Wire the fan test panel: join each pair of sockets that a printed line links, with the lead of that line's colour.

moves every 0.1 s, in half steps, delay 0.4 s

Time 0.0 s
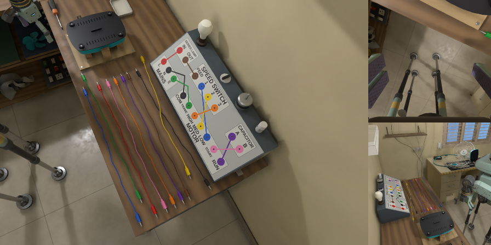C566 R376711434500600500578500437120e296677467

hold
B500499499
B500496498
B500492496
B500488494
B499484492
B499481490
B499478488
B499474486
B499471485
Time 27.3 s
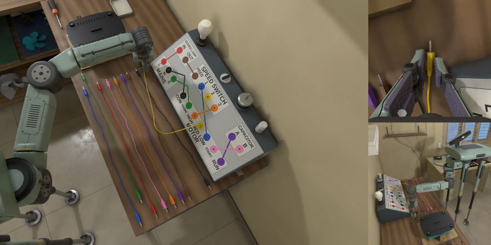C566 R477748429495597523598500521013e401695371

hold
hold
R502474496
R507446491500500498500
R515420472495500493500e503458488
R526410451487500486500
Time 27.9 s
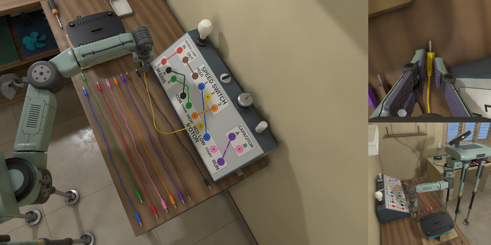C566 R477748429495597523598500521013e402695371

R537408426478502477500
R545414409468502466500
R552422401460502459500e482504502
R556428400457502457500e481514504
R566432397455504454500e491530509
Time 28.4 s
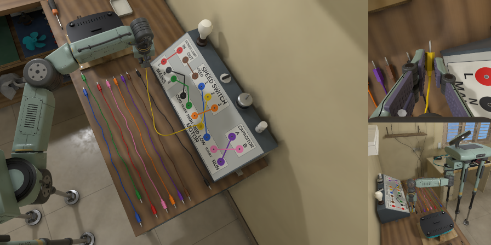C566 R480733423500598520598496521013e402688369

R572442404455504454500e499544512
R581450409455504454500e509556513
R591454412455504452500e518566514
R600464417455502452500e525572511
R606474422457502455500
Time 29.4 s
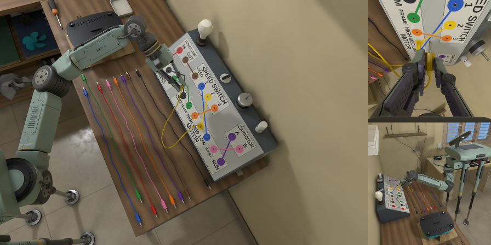C566 R519701375566560455576447539013e404706372

R529540513e519516494
R515524510e510508497
R506508503e502504498
R500500500e496500500
hold
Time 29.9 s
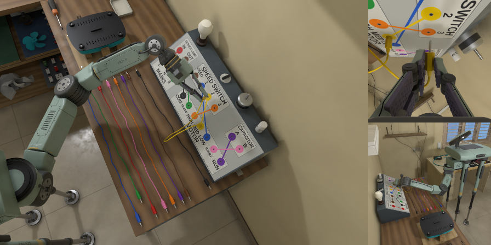C566 R538708369572545447569443545013e417716371

hold
hold
R503508506
R507516513
R507516513
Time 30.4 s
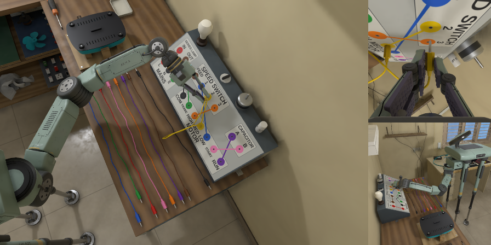C566 R540711370572545448569443545013e418717371

R505512511
R503508506
R502506504
R502506504
hold
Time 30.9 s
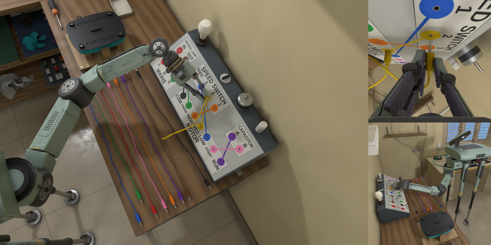C566 R541714372572545447569443545013e420718370

R502502502
hold
hold
R499502506
R497504510
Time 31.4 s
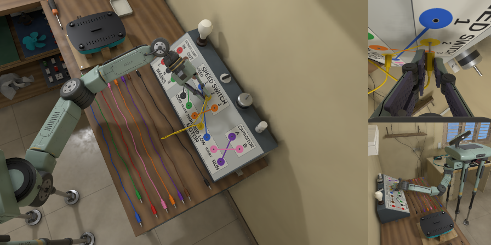C566 R542715374572545447569443545013e421719370

R494504513
R494506515
R494508517502498500500
R496508516502496502500
R499506510511488507500
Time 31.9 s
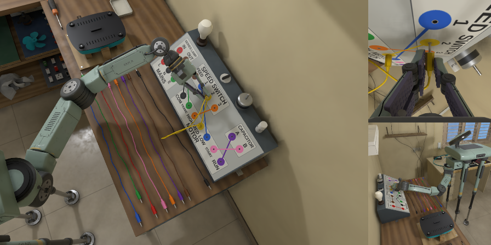C566 R541715374572545447569443545013e421719370

R500504504522482515500
R498500500528478519500e467446506
R498500500526478517510
R498500502517486510505
hold
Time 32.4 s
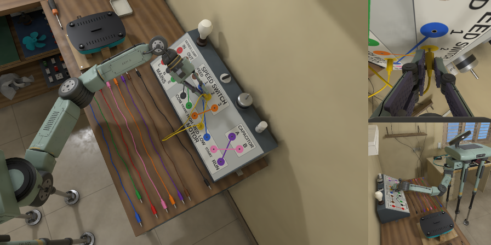C566 R540716377573549453568442545013e419719370

hold
R500498498502498502500
R495490493511490509500
R489480489519484512500
R491480491515488510500
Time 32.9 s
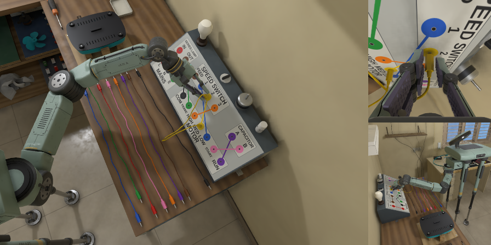C566 R540716377572562471568442545018e414709371

R496492498
R500500500
R498498500500500500500
R498498498500500500482
R500500500
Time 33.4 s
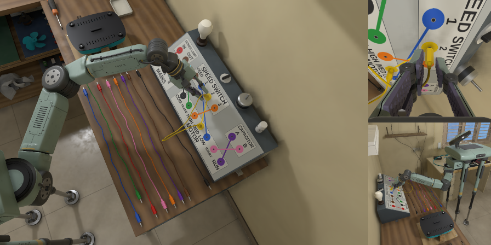C566 R538713375570570483568442545018e412701371

hold
hold
hold
hold
hold
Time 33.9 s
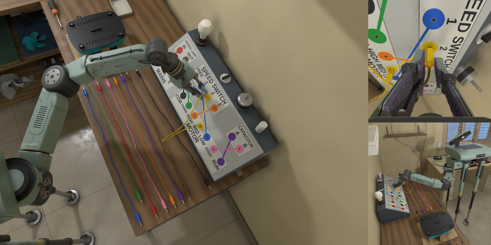C566 R538713375570570483568443545011e412700371

hold
hold
R502504502e498496500
R506510503
R507514505
